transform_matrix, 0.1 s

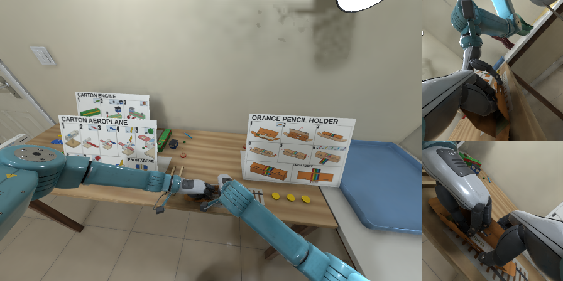R 449 -28 31, 4 0 -100, 100 8 4, 44, tips 16 15 124, 21 74 125, 4 75 125. L 442 30 20, 14 -49 -86, -2 86 -50, 1, tips 16 -40 124, 21 -55 125, 4 -56 126. Base. Head 3 41. Camera 160 4 569, 75 4 -66, 5 -100 0
right matrix: -0.083 0.996 0.043 0.449 0.997 0.083 0.002 -0.028 -0.001 0.043 -0.999 0.031; gripper: 0.044; thumb: 0.016 0.015 0.124; index: 0.021 0.074 0.125; middle: 0.004 0.075 0.125
left matrix: -0.990 -0.023 0.142 0.442 -0.090 0.865 -0.494 0.030 -0.111 -0.502 -0.858 0.020; gripper: 0.001; thumb: 0.016 -0.040 0.124; index: 0.021 -0.055 0.125; middle: 0.004 -0.056 0.126
base: 0.000 0.000 0.000
head: 0.050 0.720

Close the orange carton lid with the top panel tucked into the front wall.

right matrix: -0.084 0.996 0.043 0.449 0.996 0.084 0.003 -0.027 -0.001 0.043 -0.999 0.032; gripper: 0.038; thumb: 0.015 0.017 0.124; index: 0.021 0.069 0.124; middle: 0.004 0.073 0.125
left matrix: -0.990 -0.027 0.138 0.441 -0.091 0.869 -0.487 0.032 -0.107 -0.494 -0.863 0.013; gripper: 0.016; thumb: 0.020 -0.024 0.127; index: 0.021 -0.056 0.126; middle: 0.004 -0.055 0.126
